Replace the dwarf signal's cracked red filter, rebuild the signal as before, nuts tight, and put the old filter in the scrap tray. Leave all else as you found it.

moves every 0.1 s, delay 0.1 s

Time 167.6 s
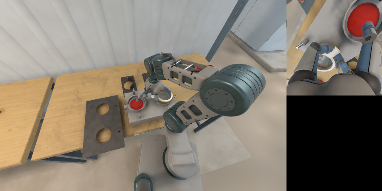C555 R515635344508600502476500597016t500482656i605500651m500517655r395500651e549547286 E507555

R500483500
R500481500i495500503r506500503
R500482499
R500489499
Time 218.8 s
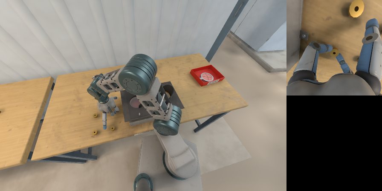C555 R442663329500600500401500515023t500479656i613500647m500521656r387500647e495554307 E507555

Ri493500505r507500505
Ri493500504r507500505
R500497500
R502481501i496500502r502500501
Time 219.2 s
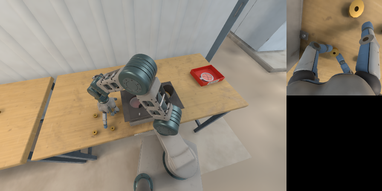C555 R442663328500600500401500515023t500479656i605500653m500521656r395500653e495554307 E507555

R504463502i495500502r497500498
R509452504
R511449505i495500502r500500499
R512448506
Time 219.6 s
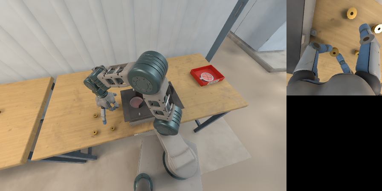C555 R445645330500600500401500515023t500479656i600500655m500521656r393500651e505549304 E507555

R512448506499499500500
R513449507r506500503
R515452508i499500501r508500504
R521461510500499499500
